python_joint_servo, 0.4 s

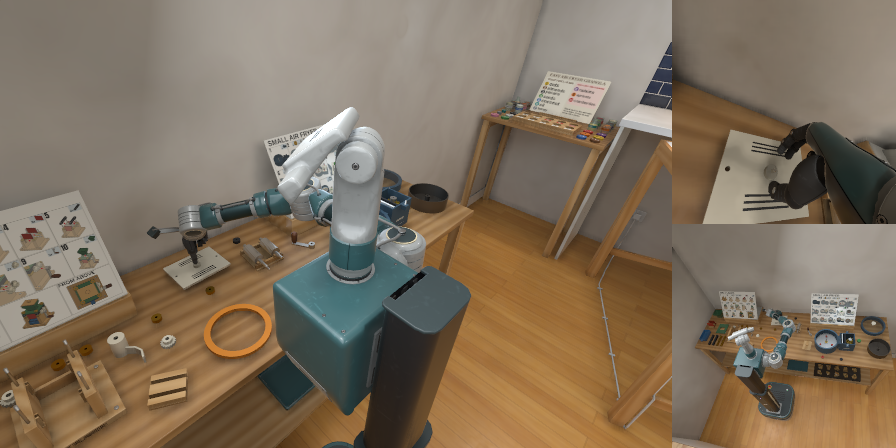R joints 87 10 -102 63 54 -70 85, 708 12 69, 1 0 -100, 94 -34 1, 40, tips 15 19 125, 24 74 125, 7 75 126, -10 40 66, -21 39 59. Torso joints 679. Base. Camera -234 347 815, 57 -61 -55, -71 -71 5
arm.servo_j([1.512, 0.172, -1.782, 1.105, 0.946, -1.214, 1.478])
arm.gripper.move(0.040)
arm.move_thumb(0.015, 0.019, 0.125)
arm.move_index(0.024, 0.074, 0.125)
arm.move_middle(0.007, 0.075, 0.126)
arm.move_ring(-0.010, 0.040, 0.066)
arm.move_little(-0.021, 0.039, 0.059)
torso.move(0.679)
base.move(0.000, 0.000, 0.000)

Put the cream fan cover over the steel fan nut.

arm.servo_j([1.468, 0.172, -1.791, 1.089, 0.911, -1.183, 1.494])
arm.move_ring(-0.010, 0.041, 0.065)
arm.move_little(-0.022, 0.039, 0.059)
